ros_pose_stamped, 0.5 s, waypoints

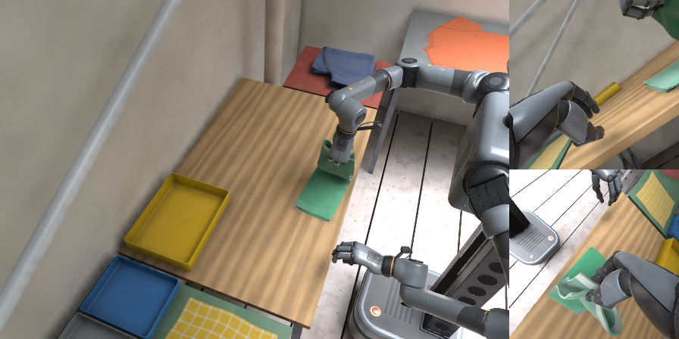R 467 -8 204, 8 -55 -83, 1 83 -56, 1, tips 16 35 125, 24 51 125, 6 53 125, -13 48 121. L 352 297 81, 64 3 -76, -76 -3 -65, 25, tips 17 -26 123, 25 -68 124, 6 -68 124, -14 -67 121. Base. Camera 326 991 1234, 29 -59 -75, -90 -43 0
right_pose: {position: {x: 0.4669, y: -0.0083, z: 0.2045}, orientation: {x: -0.008, y: 0.956, z: -0.290, w: 0.041}}
right_gripper: {position: 0.0009}
right_thumb: {thumb_x: 0.0160, thumb_y: 0.0348, thumb_z: 0.1246}
right_index: {index_x: 0.0238, index_y: 0.0510, index_z: 0.1249}
right_middle: {middle_x: 0.0056, middle_y: 0.0533, middle_z: 0.1254}
right_ring: {ring_x: -0.0126, ring_y: 0.0480, ring_z: 0.1213}
left_pose: {position: {x: 0.3516, y: 0.2966, z: 0.0815}, orientation: {x: -0.676, y: 0.651, z: -0.235, w: 0.251}}
left_gripper: {position: 0.0253}
left_thumb: {thumb_x: 0.0168, thumb_y: -0.0261, thumb_z: 0.1232}
left_index: {index_x: 0.0254, index_y: -0.0679, index_z: 0.1245}
left_middle: {middle_x: 0.0056, middle_y: -0.0679, middle_z: 0.1242}
left_ring: {ring_x: -0.0144, ring_y: -0.0674, ring_z: 0.1210}
base: {forward: 0.0000, left: 0.0000, turn_left: 0.000}

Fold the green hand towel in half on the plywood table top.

right_pose: {position: {x: 0.4685, y: 0.0270, z: 0.1702}, orientation: {x: -0.014, y: 0.935, z: -0.352, w: 0.045}}
right_gripper: {position: 0.0000}
right_thumb: {thumb_x: 0.0210, thumb_y: 0.0683, thumb_z: 0.1098}
right_index: {index_x: 0.0229, index_y: 0.0342, index_z: 0.1173}
right_middle: {middle_x: 0.0056, middle_y: 0.0424, middle_z: 0.1202}
right_ring: {ring_x: -0.0131, ring_y: 0.0480, ring_z: 0.1211}
left_pose: {position: {x: 0.3514, y: 0.2964, z: 0.0816}, orientation: {x: -0.676, y: 0.652, z: -0.236, w: 0.251}}
left_gripper: {position: 0.0254}
left_thumb: {thumb_x: 0.0168, thumb_y: -0.0262, thumb_z: 0.1231}
left_index: {index_x: 0.0256, index_y: -0.0683, index_z: 0.1243}
left_middle: {middle_x: 0.0056, middle_y: -0.0683, middle_z: 0.1241}
left_ring: {ring_x: -0.0144, ring_y: -0.0670, ring_z: 0.1207}
